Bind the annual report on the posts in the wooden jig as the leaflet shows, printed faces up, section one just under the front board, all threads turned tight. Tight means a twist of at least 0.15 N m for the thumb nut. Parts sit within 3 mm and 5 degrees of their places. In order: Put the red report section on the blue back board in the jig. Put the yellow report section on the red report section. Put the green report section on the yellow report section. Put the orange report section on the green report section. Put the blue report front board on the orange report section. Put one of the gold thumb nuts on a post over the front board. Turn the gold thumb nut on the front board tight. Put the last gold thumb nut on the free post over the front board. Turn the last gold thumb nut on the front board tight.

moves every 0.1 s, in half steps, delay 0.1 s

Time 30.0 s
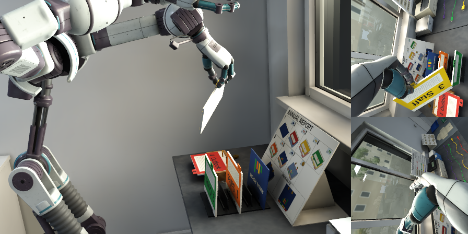C516 R532498550593501538534540415119t521486652i530630654m506630655e394515479 L529576608504583556417472548000t522452653i534435655m508436654e492525704

L444538539537544508500e497490516
L444546539537544508500e499494514
L444550541536544506500
L444554543536544506500
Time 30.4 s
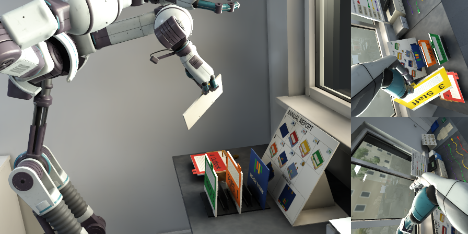C516 R532498550593501538534540415119t521486652i530630654m506630655e394515479 L518584618523566571438454563000t522452653i534435655m508436654e491522708

L444556541537544508500
L446562541537544508500
L448566541534544506500
L450568541535544508500e500500498
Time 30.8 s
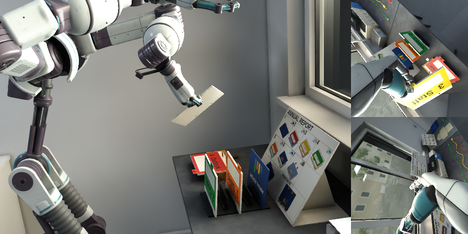C516 R532498550593501538534540415119t521486652i530630654m506630655e394515479 L507596627546548575462434565000t522452653i534435655m508436654e491523710

L452570541537544508500
L454570541536544506500
L456574539536544506500e503528490
L460578538534544506500e503534488
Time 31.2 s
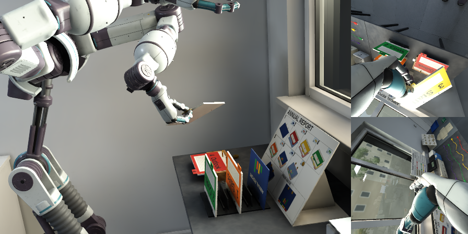C516 R532498550593501538534540415119t521486652i530630654m506630655e394515479 L498610635569531565486417554000t522452653i534435655m508436654e491524709

L462582538535544508500e503528482
L466584538534544506500e505522476
L470584536534544506500e505544486
L472588534534542506500e505588512
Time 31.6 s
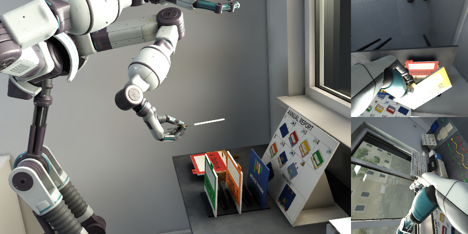C516 R532498551593501538534540415119t521486652i530630654m506630655e394515479 L491628643587519545504405532000t522452653i534435655m508436654e492530706

L476588531534542506500e500612532
L484584529530538506500e492608539
L489578525524532505500e488594537
L495564516518522501500e488578533
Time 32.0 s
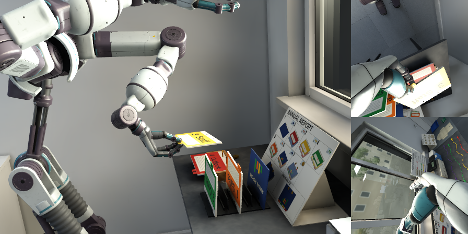C516 R532498551593501538534540415119t521486652i530630654m506630655e394515479 L487646648597515521514401505000t522452653i534435655m508436654e492550711

L498548508510514501500e488564529
L504528502e487546527
L504516500502502500500e491534519
Le494516508
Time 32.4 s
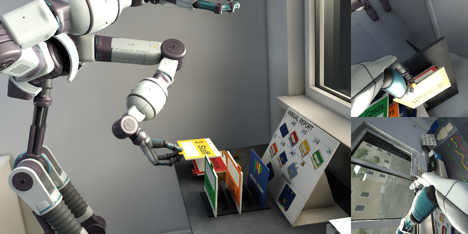C516 R532498550593501538534540415119t521486652i530630654m506630655e394515479 L487656649598515514515401497000t522452653i534435655m508436654e490565718

hold
L500498500
hold
hold
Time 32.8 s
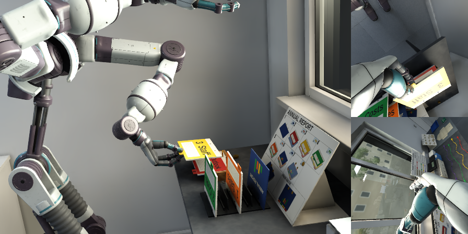C516 R532498550593501538534540415119t521486652i530630654m506630655e394515479 L488656650598515513515401497000t522452653i534435655m508436654e489567719

hold
L508502502500500500500e497504512
L516504503498502502500e492510531
L526508505496506504500e487514551
